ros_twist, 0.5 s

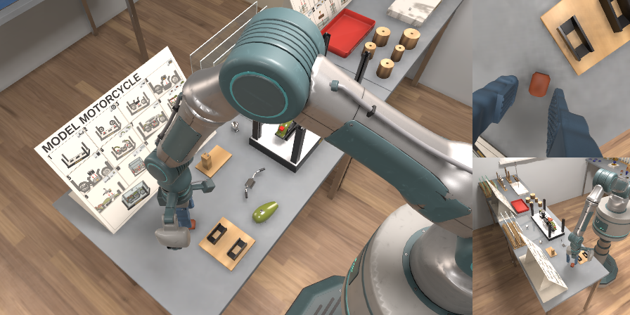R 556 179 815, -7 8 -99, -61 79 11, 42. Base. Camera 195 397 1706, 36 -42 -83, -78 -63 -2

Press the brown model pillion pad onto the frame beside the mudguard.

twist: {linear: {x: 0.000, y: -0.003, z: -0.010}, angular: {x: 0.00, y: 0.00, z: 0.01}}
gripper: {position: 0.041}
cmd_vel: {linear: {x: 0.000, y: 0.000}, angular: {z: 0.000}}
